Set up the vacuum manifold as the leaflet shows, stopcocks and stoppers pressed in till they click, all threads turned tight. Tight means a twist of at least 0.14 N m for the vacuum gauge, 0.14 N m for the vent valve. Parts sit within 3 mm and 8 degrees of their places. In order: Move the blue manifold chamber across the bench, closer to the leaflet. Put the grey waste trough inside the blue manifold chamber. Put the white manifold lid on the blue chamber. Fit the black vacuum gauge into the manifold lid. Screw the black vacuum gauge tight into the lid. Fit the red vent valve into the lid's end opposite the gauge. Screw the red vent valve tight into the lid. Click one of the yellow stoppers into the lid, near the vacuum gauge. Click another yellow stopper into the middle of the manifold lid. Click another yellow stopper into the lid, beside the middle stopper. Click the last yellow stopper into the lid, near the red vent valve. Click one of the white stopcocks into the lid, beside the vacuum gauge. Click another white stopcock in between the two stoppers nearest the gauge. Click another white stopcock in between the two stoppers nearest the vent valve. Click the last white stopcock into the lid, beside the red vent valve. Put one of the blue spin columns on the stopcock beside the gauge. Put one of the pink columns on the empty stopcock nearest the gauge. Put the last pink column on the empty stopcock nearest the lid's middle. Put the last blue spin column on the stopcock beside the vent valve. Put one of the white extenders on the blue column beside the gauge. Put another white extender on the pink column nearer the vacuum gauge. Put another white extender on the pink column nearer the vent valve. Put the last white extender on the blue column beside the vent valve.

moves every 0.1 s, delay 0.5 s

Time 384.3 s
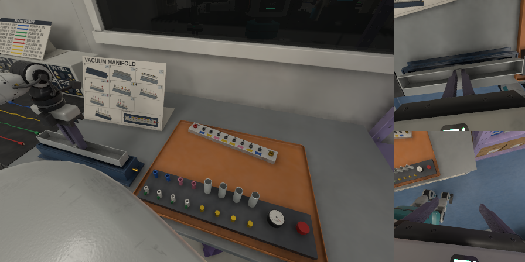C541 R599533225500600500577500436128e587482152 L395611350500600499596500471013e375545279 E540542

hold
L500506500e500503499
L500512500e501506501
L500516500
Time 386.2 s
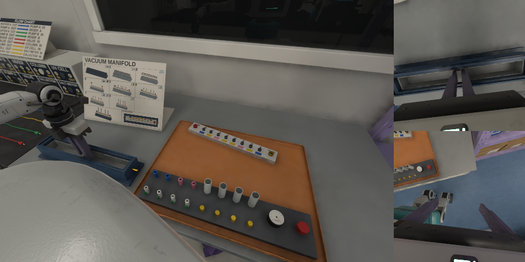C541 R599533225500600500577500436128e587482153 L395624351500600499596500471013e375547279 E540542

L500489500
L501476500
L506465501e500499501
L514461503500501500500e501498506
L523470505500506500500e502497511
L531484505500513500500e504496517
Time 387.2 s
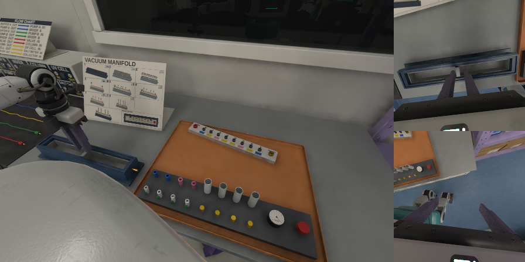C541 R599533225500600500577500436128e587482153 L398610351500600500595500470026e375546280 E540542

L551500509500519499540
L551500509500518499540
L551500509500518500533
L551499509500519500500
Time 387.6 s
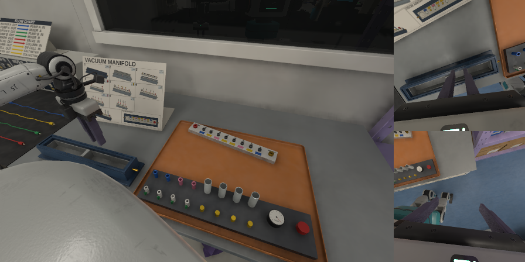C541 R599533225500600500577500436128e587482153 L414606354500600500586500449026e378544289 E540542

L551499509500519499500
L551499510500518499500
L550500510500518499500
L551500509500518499500e537490528
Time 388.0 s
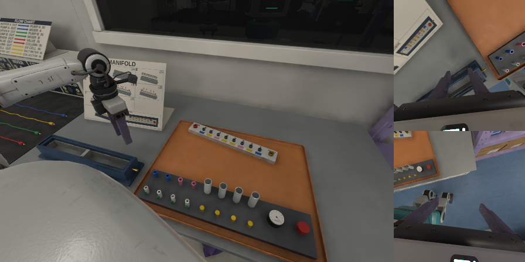C541 R599533225500600500577500436128e587482153 L436606358500600500568500427065e384540304 E540542

L551499509501519499500
L551498510501519499500
L550500509500518500500
L550500509500518500500
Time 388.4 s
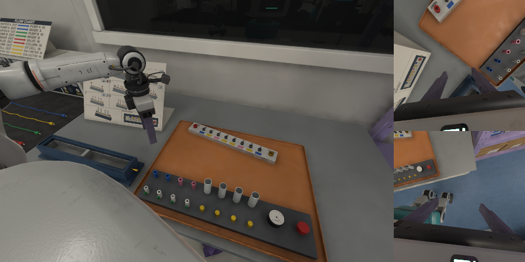C541 R599533225500600500577500436128e587482153 L458605363499600499545500411076e397536320 E540542

L551499509501519499500
L551499509501519499500
L551499510501518499500
L550500510501518499500
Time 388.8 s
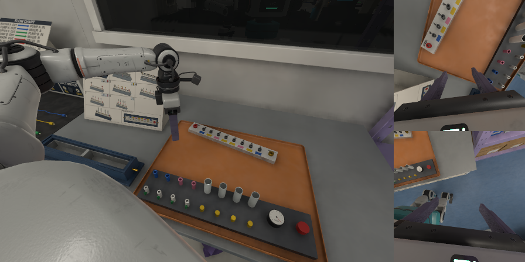C541 R599533225500600500577500436128e587482153 L480605367500600499518499402076e414532332 E540542

L547501509501519499500
L543502508501518500500
L537505507501516500500
L532508506501513499500
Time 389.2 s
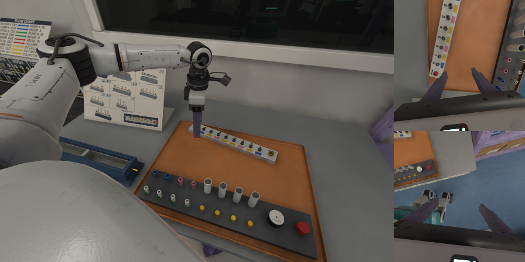C541 R599533225500600500577500436128e587482153 L502605371500600499490499401076e435531340 E540542

L523512505501507499500
L514514504
L506509503
L502503501
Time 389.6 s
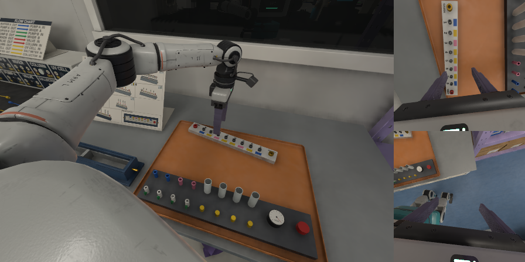C541 R599533225500600500577500436128e587482153 L523605375500600499463499407076e457532341 E540542

L500500500500500500500
hold
hold
L500510501
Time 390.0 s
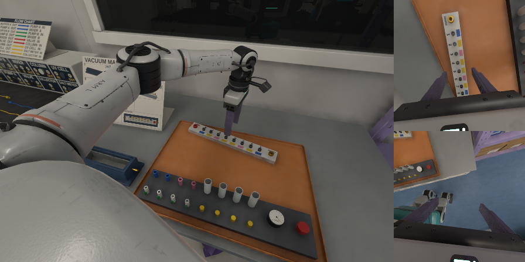C541 R599533225500600500577500436128e587482153 L533610377500600499452500412076e469535339 E540542

L500521501
L500531500
L500535500
L500531500
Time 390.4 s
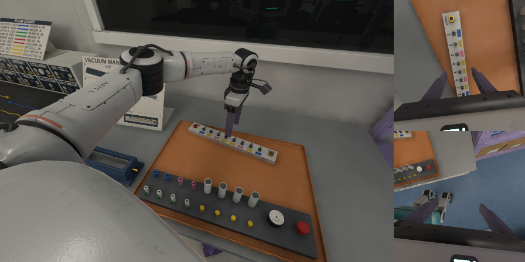C541 R599533225500600500577500436128e587482153 L534611377500600499452499412076e470536339 E540542

L500521500
L500510500
hold
hold
